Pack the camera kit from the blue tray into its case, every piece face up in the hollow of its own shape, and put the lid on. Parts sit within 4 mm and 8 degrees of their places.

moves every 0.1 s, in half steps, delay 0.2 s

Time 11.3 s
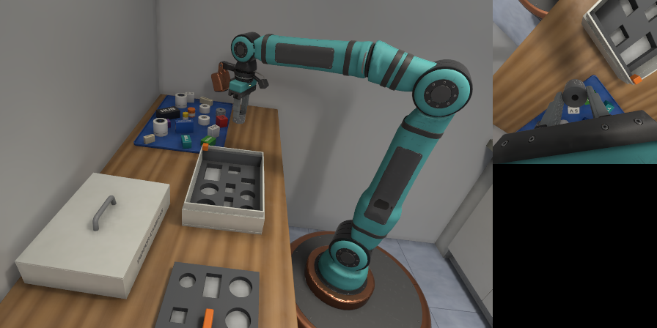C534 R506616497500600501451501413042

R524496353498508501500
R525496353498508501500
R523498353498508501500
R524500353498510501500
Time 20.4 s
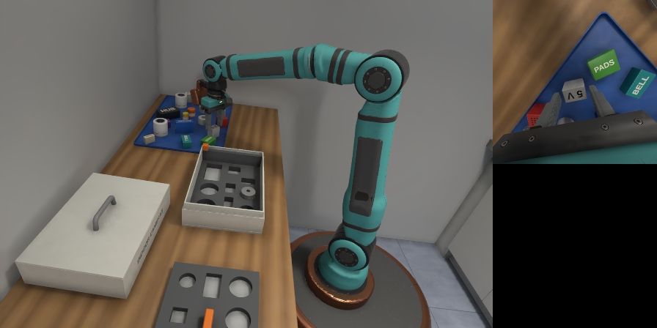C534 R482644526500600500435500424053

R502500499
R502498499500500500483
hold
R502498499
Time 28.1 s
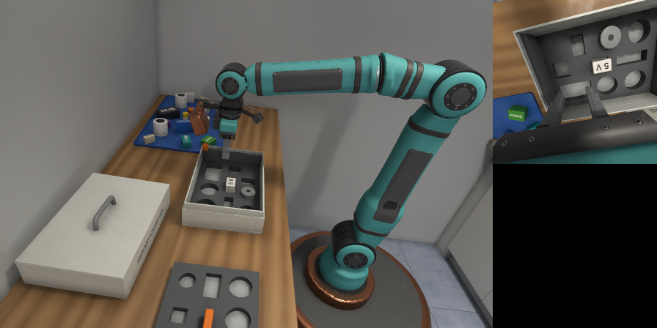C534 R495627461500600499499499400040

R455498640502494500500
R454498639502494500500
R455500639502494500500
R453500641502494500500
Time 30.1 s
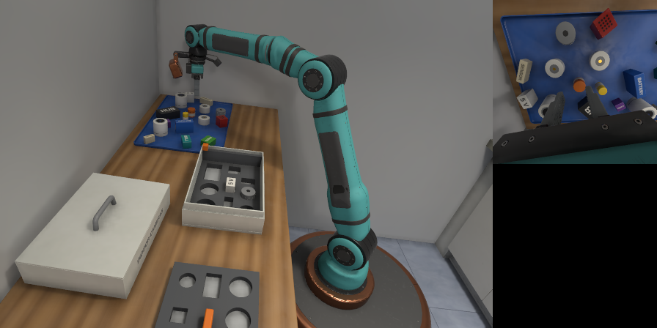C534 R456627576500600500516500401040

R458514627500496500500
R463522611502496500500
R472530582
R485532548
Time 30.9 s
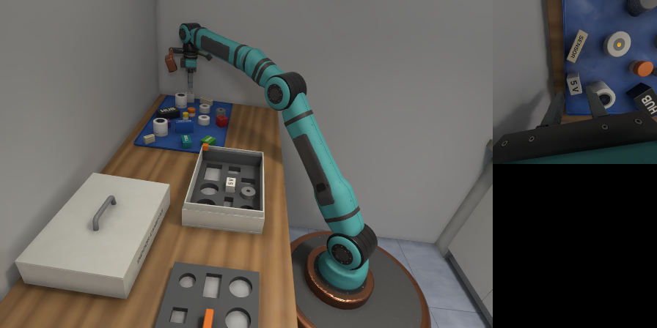C534 R446634607500600500520500402040

R500498498
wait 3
R501496496
hold
hold
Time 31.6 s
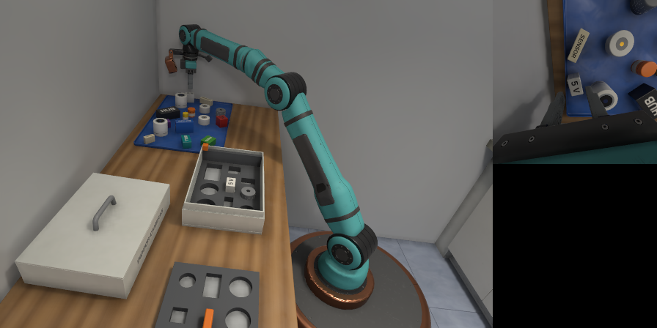C534 R445634607500600500520500402040

R501508496
R500520498
R500532498500498500500
R500534498
R500532498
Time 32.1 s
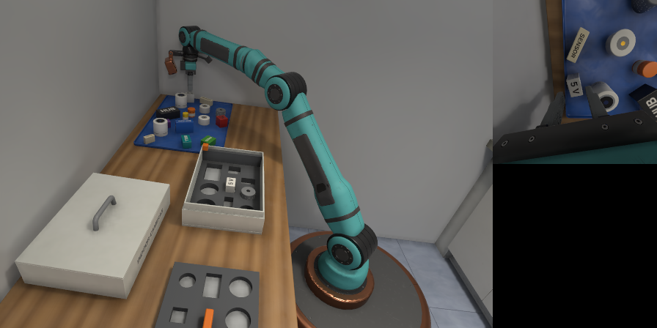C534 R445638607500600500520500402040

R503530496
R503526496
R502522498
R500512498
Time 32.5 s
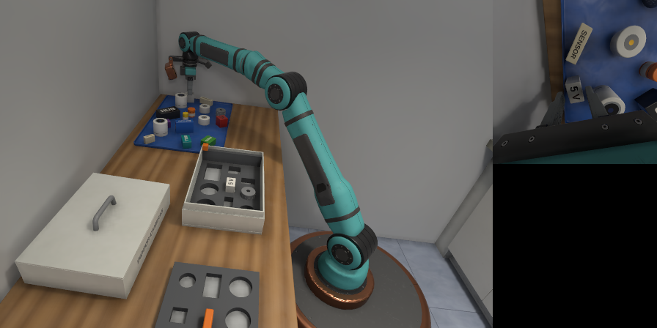C534 R445643607500600500521500402040

R500504498
hold
R500498498500500500483
hold
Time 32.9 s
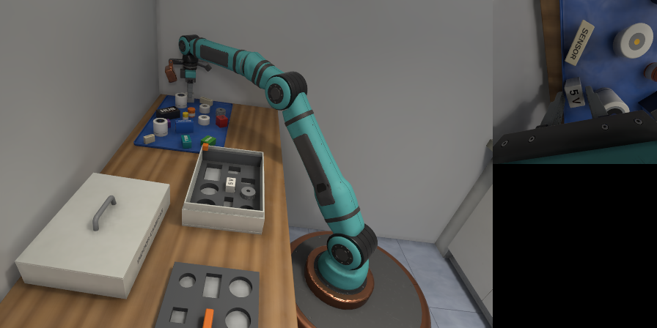C534 R445645607500600500520500402040

hold
hold
R503498496500500502493
R503498496500500502504
hold
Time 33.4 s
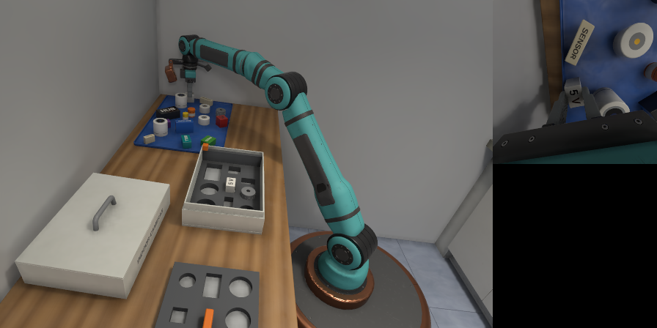C534 R445645607500600500520500402027

R500498498500500500500
hold
hold
hold
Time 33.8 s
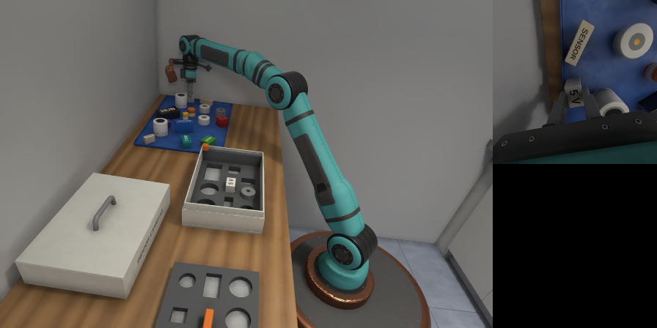C534 R445645607500600500520500402027

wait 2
R502482498
R503464496
R503430495
R507402487500502500500
R515384468
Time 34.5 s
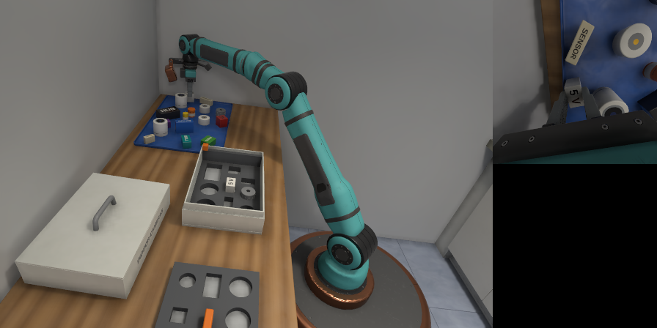C534 R445642607500600500521500402027

R525378448500504500500
R537388420500506500500
R547408397500506500500
R553436380500506500500
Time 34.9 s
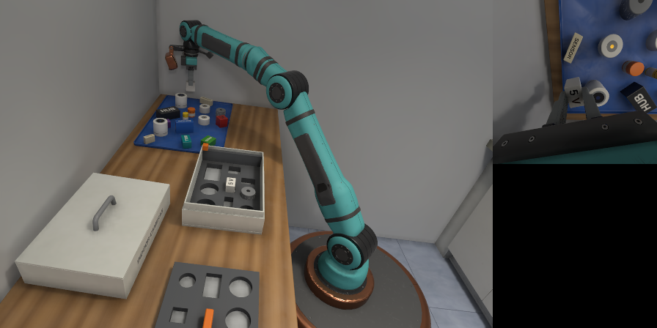C534 R448625601500600500519500402027

R560458370500506500500
R561476366500506500500
R562488364500506500500
R563494364500506500500
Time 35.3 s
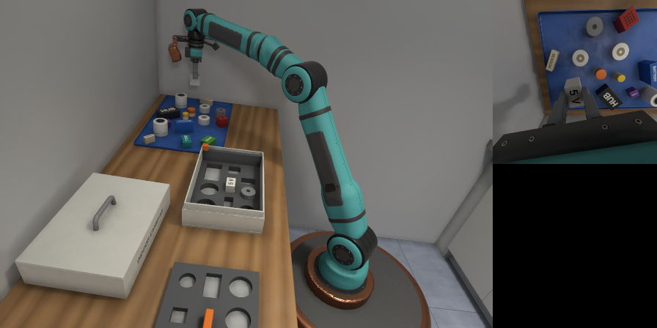C534 R456615582500600500516500401027

R562496362500506500500
R563496361500506500500
R564496363500506500500
R563496362500506500500
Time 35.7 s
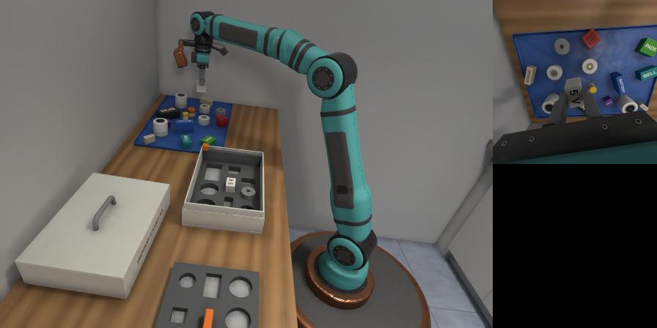C534 R466614560500600501512501401027

R563496364498506500500
R562496363498506500500
R563496363
R564496363500506500500
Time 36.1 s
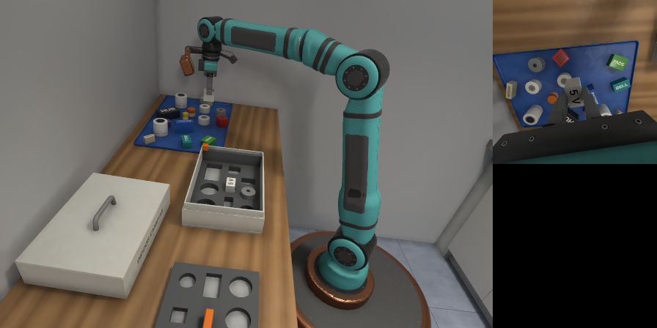C534 R478614535500600500508500400027

R563496362500506500500
R564498364500506500500
R562498363498506500500
R563498363498506500500
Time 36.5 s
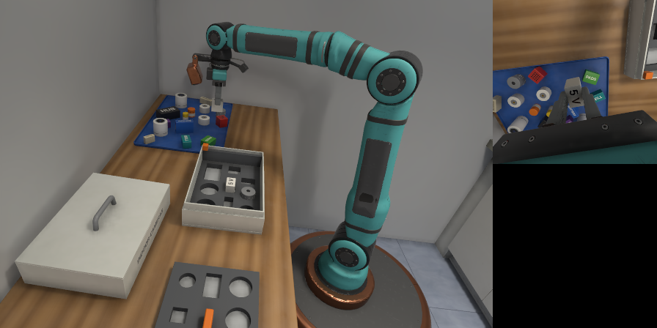C534 R486614515500600501505501400027

R562496365498506500500
R563496364500506500500
R563496366500506500500
R562498365498506500500
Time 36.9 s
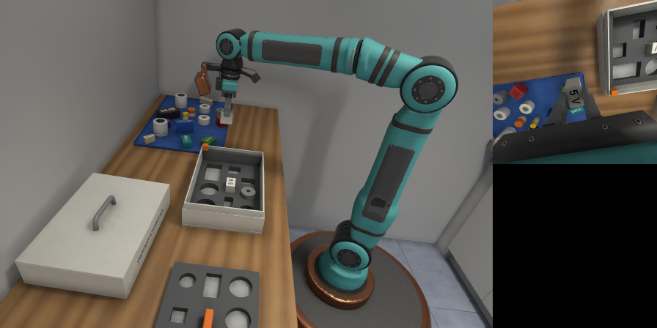C534 R497614493500600501502501400027

R563500365498506500500
R562504364498506500500
R563508367
R556518379498504500500
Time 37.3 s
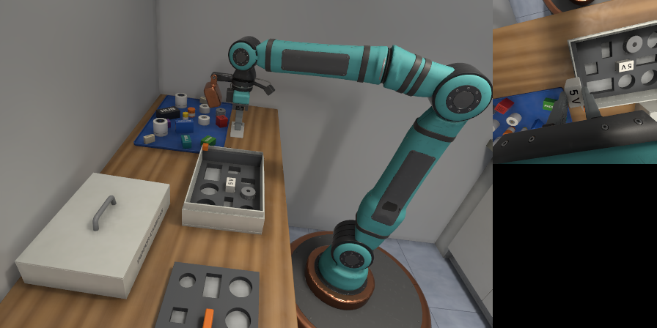C534 R507614471500600501499501400027

R548526397
R532532431
R519532461
R508522486
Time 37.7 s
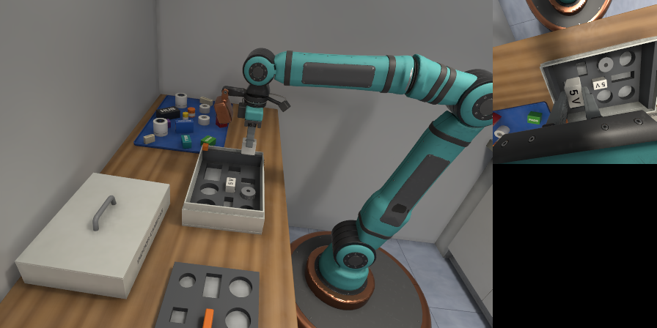C534 R515618451500600501497501400027

hold
hold
hold
hold
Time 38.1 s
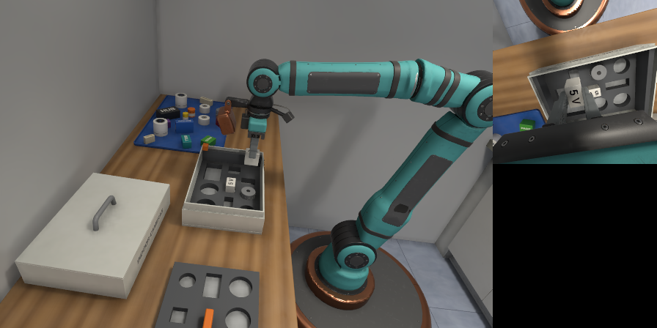C534 R517621448500600500496500400027

hold
hold
R502498502
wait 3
R502512500
R502530500
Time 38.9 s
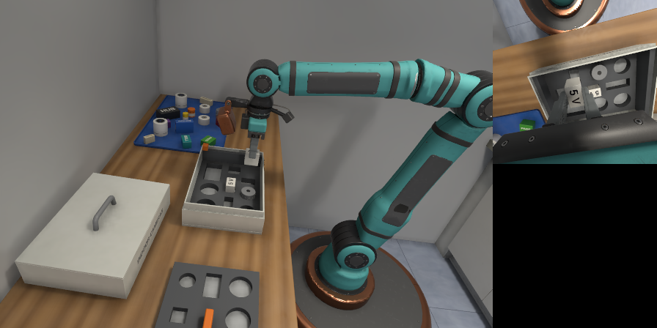C534 R517621449500600500496500400027

R502558500
R502578500
R502580500
R502570500
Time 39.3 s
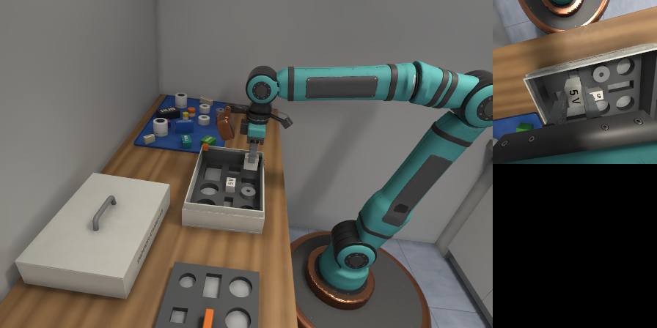C534 R517629449500600500496500400027

R502554500500498502500
R502544500
R502536500
R502530500
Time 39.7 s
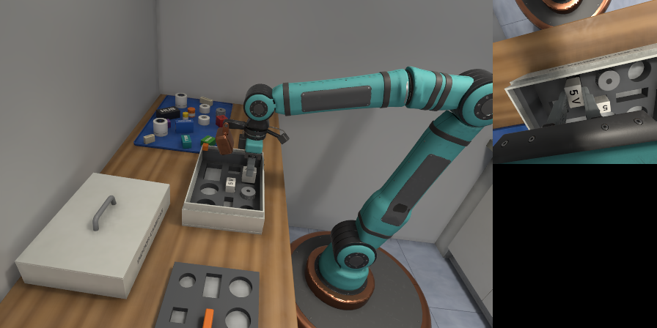C534 R517641449500600500497500400027

hold
R502508500
hold
hold
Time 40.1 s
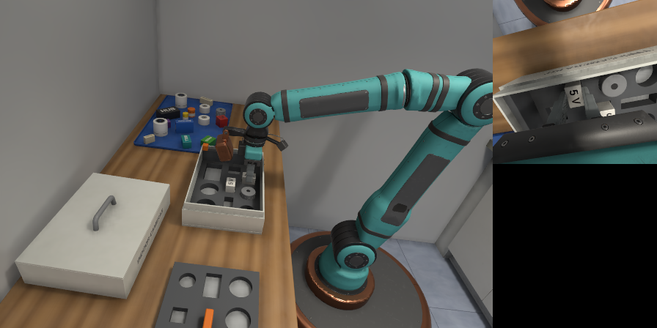C534 R517644449500600500497500400027

R502500500500500500510
R502500500500500500506
hold
hold
R500490500
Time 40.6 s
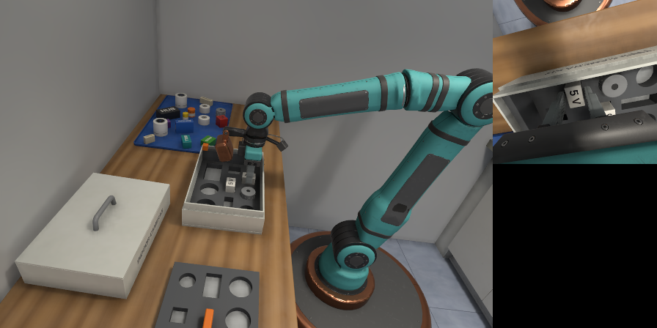C534 R517644449500600500497500400033

R500476500
R500454504
R500430510500502500500
R495422534500504500500
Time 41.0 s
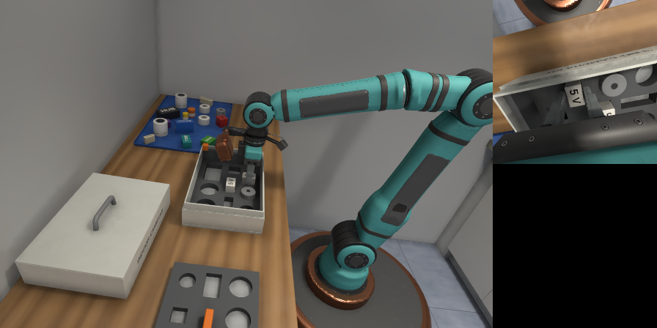C534 R517641449500600500497500400033

R484430568500508500500
R476450603500510500523
R470474626500512500500
R467488636502512500500
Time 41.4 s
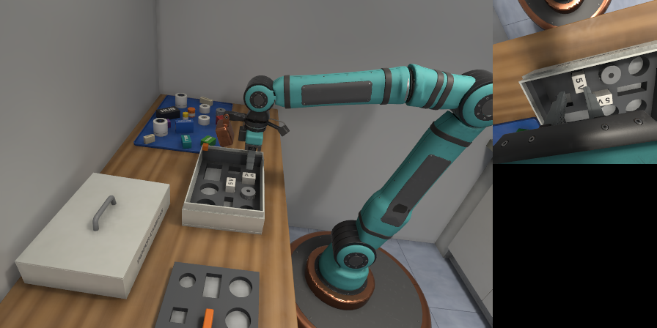C534 R515631456500600500495500400035

R467496641502514500500
R466498642502514500500
R467498643502514500500
R465500642502514500500
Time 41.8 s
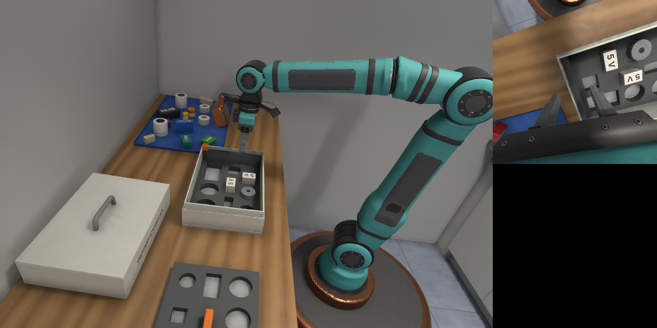C534 R509629478500600499487499401056

R466500643502514500500
R467500644502514500500
R466500644502514500500
R466500643502514500500
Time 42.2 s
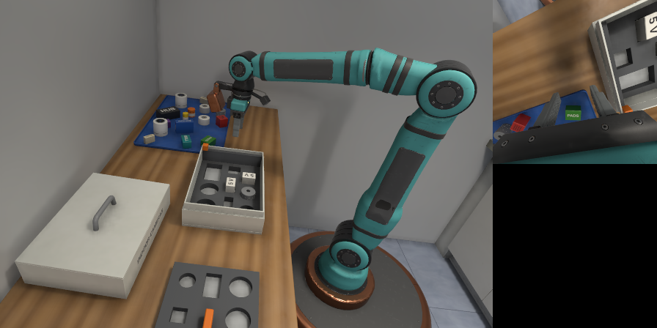C534 R503629501500600499479499402056

R467500642502514501500
R467500641502514501500
R466498641502514499500
R464500641502514499500
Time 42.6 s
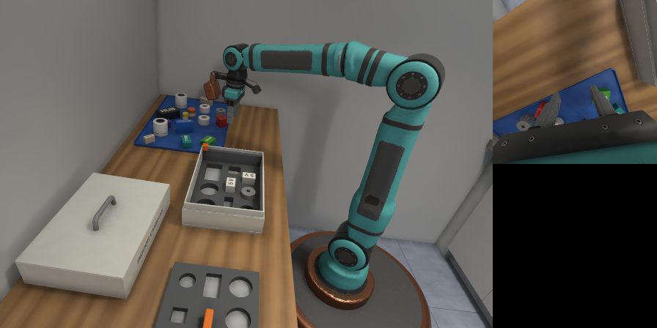C534 R498629525500600499471499404056

R465500642502514499500
R466500642503514501500
R468500641503514501500
R470510629500512500500
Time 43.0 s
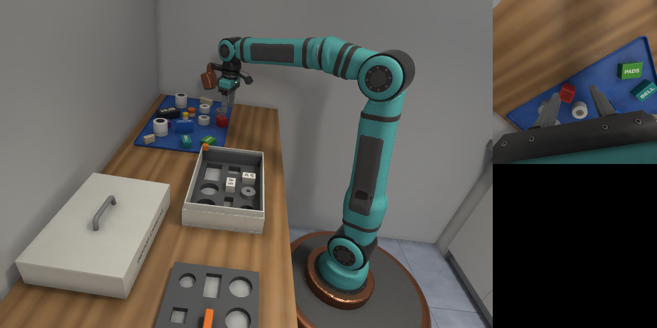C534 R492629548500600500464500407056

R474524611
R480534582
R488536545
R497528517
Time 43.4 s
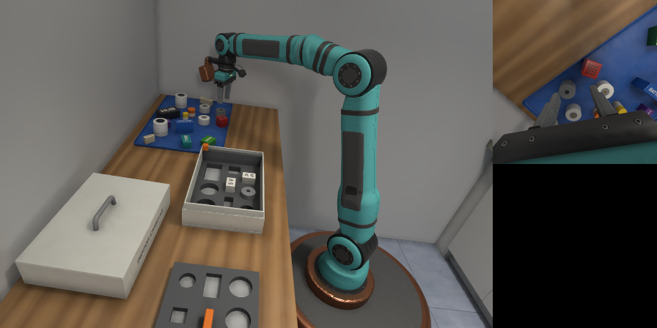C534 R487631569500600499458499409056

R501516502503500501500
hold
hold
hold
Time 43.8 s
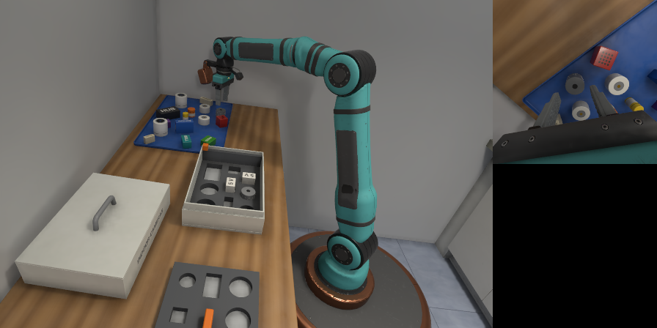C534 R486636573500600500458500409056

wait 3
R501496497
hold
hold
R501508497
R501522497
R501532497
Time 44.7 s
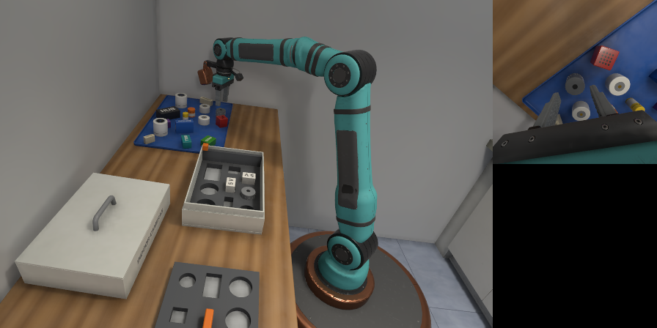C534 R486637573500600500458500409056

R501534497
R501532497
R501530497
R501526497
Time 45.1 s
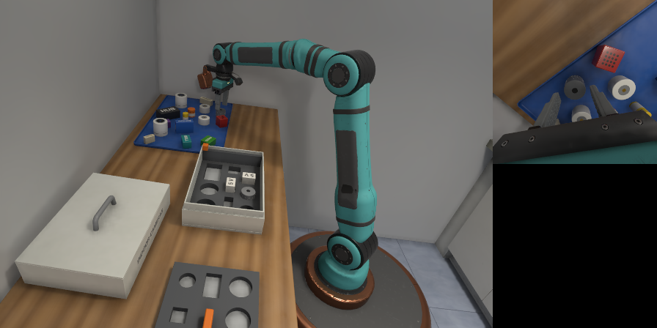C534 R485642573500600500458500409056

R502522499
hold
hold
R501500497
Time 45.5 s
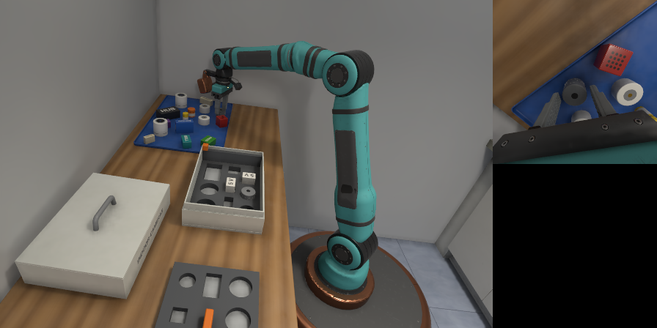C534 R486647573500600500458500409056

R501498497500500500483
hold
hold
hold
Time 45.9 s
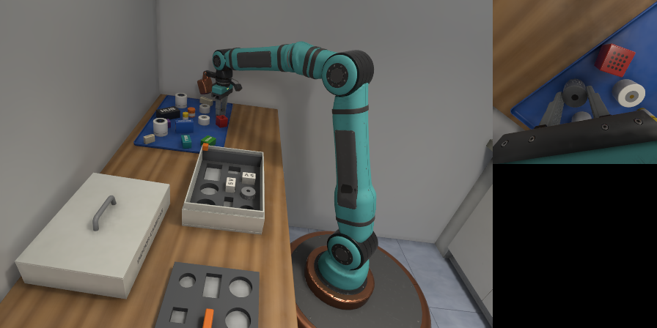C534 R486647573500600500458500409042

R501496497500500500494
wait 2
R501482497
R501464497
R503432492500502500500
R503404483500504500500
R507384463500506500500
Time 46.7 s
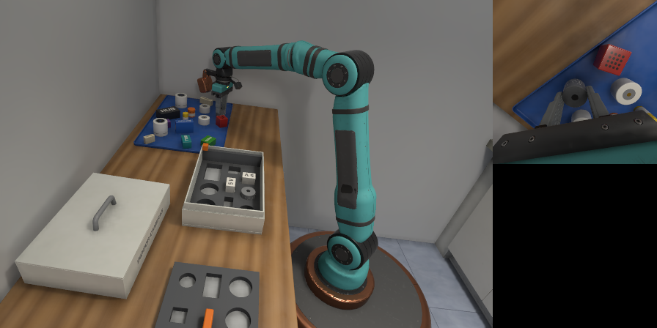C534 R486643573500600500458500409042

R512378441500508500500
R518390413500508500500
R523410390500510500500
R525438370500510500500
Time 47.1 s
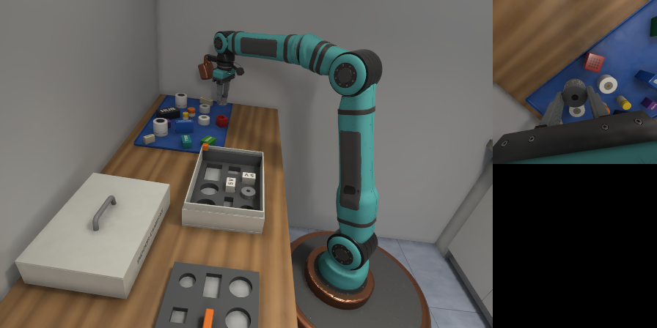C534 R487622563500600500453500412042

R527460361500510500500
R528478356500510500500
R529488354500510500500
R529494353500510500500
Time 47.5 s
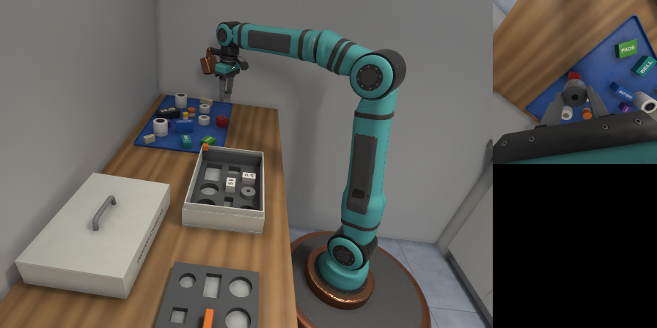C534 R491616543500600500449500414042

R528496351498510501500
R529496351498510501500
R530498352498510501500
R530498352500510500500
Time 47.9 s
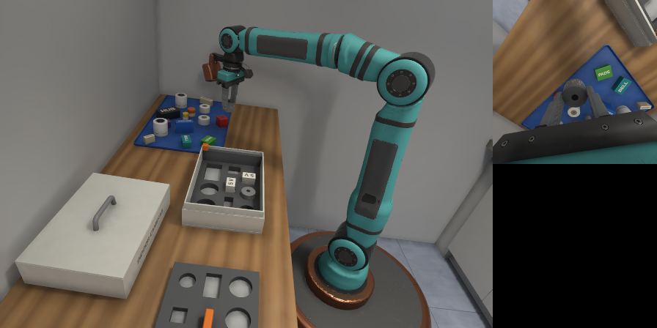C534 R496616519500600501444500417042

R529498353500510500500
R530498353497510500500
R529498354497510500500
R530498354497510500500
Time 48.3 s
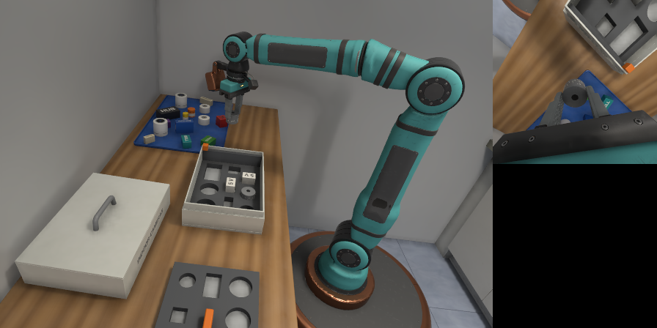C534 R501616492500600501439501421042

R529496353500510500500
R530496352498510501500
R530496352498508501500
R530498353498508501500
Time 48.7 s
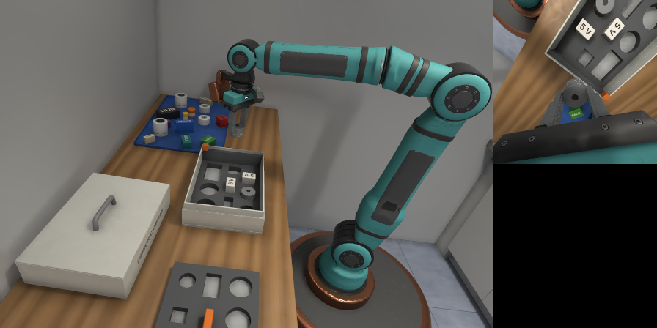C534 R505616471500600501435501424042

R528498353497510500500
R528498354497510500500
R528500354497510500500
R529504354499510499500
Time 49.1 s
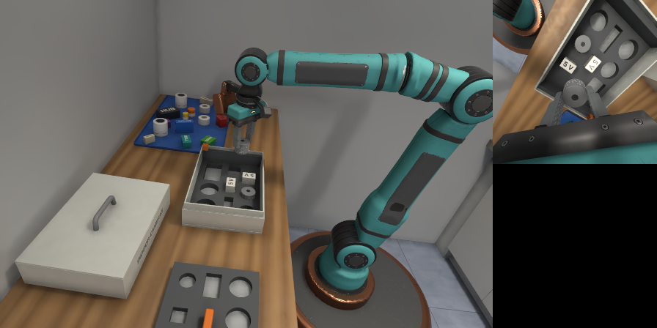C534 R510616444500600501430500428042

R528508355500510500500
R525518367
R522526388497504500500
R516532425
